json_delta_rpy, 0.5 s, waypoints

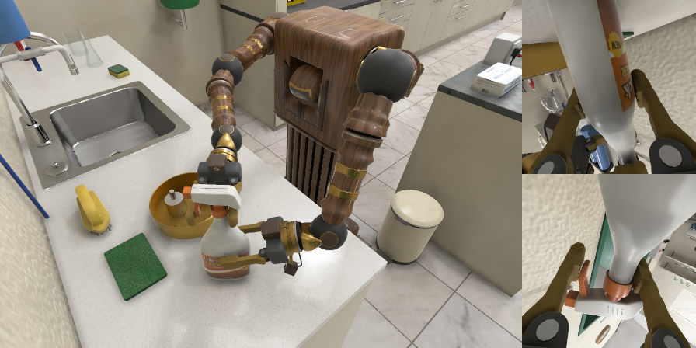R 646 281 203, 66 75 -10, -75 66 0, 62. L 624 289 93, 74 -61 -29, 64 77 0, 55. Camera 784 621 636, -44 -59 -68, -79 61 -2

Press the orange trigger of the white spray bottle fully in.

{"right": {"position": {"x": 2.6, "y": -3.0, "z": -0.4}, "rotation": {"roll": -0.1, "pitch": 0.0, "yaw": 0.4}, "grip": 0.74}, "left": {"position": {"x": 0.1, "y": -0.6, "z": -0.6}, "rotation": {"roll": 0.3, "pitch": 0.1, "yaw": 0.1}, "grip": 0.47}}
